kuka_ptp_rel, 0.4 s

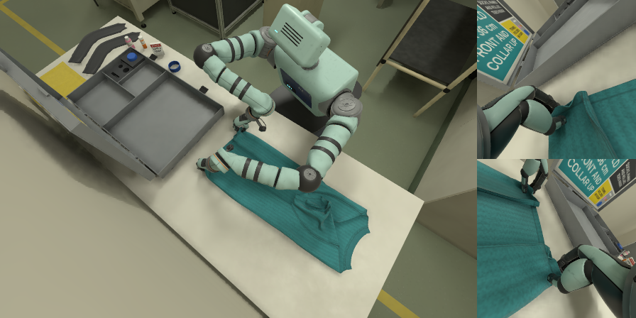R joints 123 36 -89 125 -144 129 -72, 430 -34 17, -4 4 -100, 76 -65 -5, 0, tips 14 37 102, 17 50 105, 4 48 104. L joints 103 46 -72 81 104 -64 24, 658 28 18, -3 2 -100, -63 77 3, 0, tips 14 -35 102, 18 -48 105, 3 -48 105. Torso joints 93. Base. Camera 720 395 906, -20 -34 -92, -80 59 -4

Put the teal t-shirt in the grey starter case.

R: PTP_REL {A1 6.90, A2 -0.58, A3 3.41, A4 -1.93, A5 5.10, A6 1.98, A7 -3.52}
R: SET_index({index_x -0.1, index_y -0.9, index_z -0.4})
R: SET_middle({middle_x -0.4, middle_y -1.1, middle_z -0.2})
L: PTP_REL {A1 1.51, A2 6.04, A3 3.35, A4 4.91, A5 3.36, A6 -1.27, A7 0.04}
L: SET_thumb({thumb_x -0.3, thumb_y -1.1, thumb_z -0.5})
